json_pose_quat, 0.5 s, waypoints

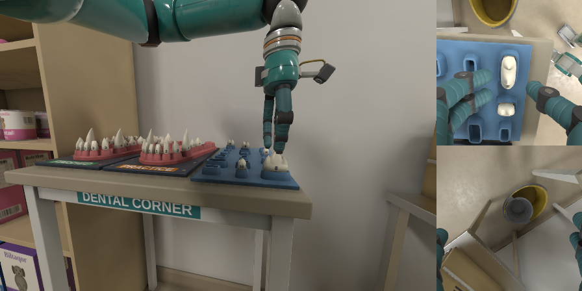R 433 -72 196, 0 0 -100, 0 100 0, 126, tips 0 -75 146, 12 74 147, -12 74 147. L 424 184 56, 0 0 -100, -83 -56 0, 35, tips 0 26 146, 12 -25 147, -12 -26 147. Base. Head 46 8. Camera 159 66 88, 69 71 -14, 72 -70 0
{"right": {"position": [0.433, -0.072, 0.196], "rotation": [0.000, 0.000, 1.000, 0.000], "gripper": 0.126, "thumb": [0.000, -0.075, 0.146], "index": [0.012, 0.074, 0.147], "middle": [-0.012, 0.074, 0.147]}, "left": {"position": [0.424, 0.184, 0.056], "rotation": [0.002, 0.884, -0.468, 0.001], "gripper": 0.035, "thumb": [0.000, 0.026, 0.146], "index": [0.012, -0.025, 0.147], "middle": [-0.012, -0.026, 0.147]}, "base": [0.000, 0.000, 0.000], "head": [0.800, 0.145]}

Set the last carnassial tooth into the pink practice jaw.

{"left": {"position": [0.424, 0.184, 0.023], "rotation": [0.002, 0.884, -0.467, 0.001], "gripper": 0.017, "thumb": [0.000, 0.016, 0.146], "index": [0.012, -0.017, 0.147], "middle": [-0.012, -0.016, 0.147]}}
